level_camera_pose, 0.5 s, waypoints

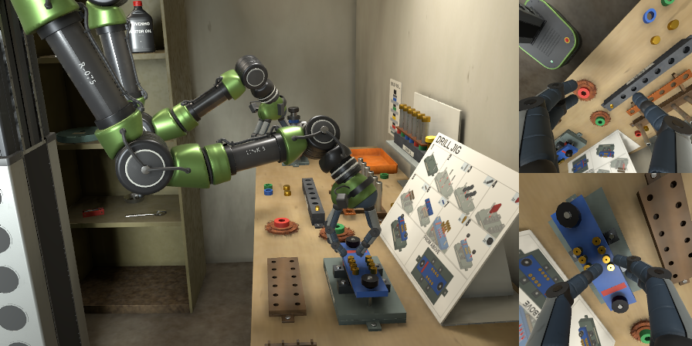R 173 432 885, -1 99 -13, -93 4 38, 23, tips 0 -13 146, 12 19 147, -12 36 147. L 28 330 1337, 0 100 0, 75 0 66, 78, tips 0 48 146, 12 -47 147, -12 -47 147. Base. Camera 531, -1 29 96, 100 4 0
R543608471499599487407504538023t500500500i500500500m500500500 L507582584500600500575500566078t500500500i500500500m500500500 B500500500

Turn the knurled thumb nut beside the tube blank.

R543605471499599487407504538023t500499500 L507583584500600500575500566079
